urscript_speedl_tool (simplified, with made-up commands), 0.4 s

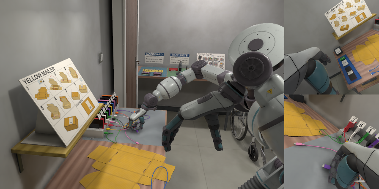R -26 816 1435, 2 99 -10, -96 -1 -27, 0, tips 24 50 134, 28 68 136, 9 54 93. L 152 346 539, 0 100 0, 100 0 -8, 119, tips 21 14 152, 30 -130 154, 6 -130 154. Base. Camera 825, 1 35 94, 100 -2 0

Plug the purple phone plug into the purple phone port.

right: speedl(in_tool([0.001, 0.000, -0.016, 0.00, 0.00, 0.00]), a=5)
right: rq_move(255)
right: set_thumb([0.005, 0.020, -0.013])
right: set_index([0.004, -0.023, -0.013])
right: set_middle([0.000, 0.001, -0.006])
left: speedl(in_tool([0.000, 0.000, 0.000, 0.00, 0.00, 0.00]), a=5)
left: rq_move(0)
left: set_thumb([0.000, 0.000, 0.000])
left: set_index([0.000, 0.000, 0.000])
left: set_middle([0.000, 0.000, 0.000])
set_base([0.000, 0.000, 0.000])
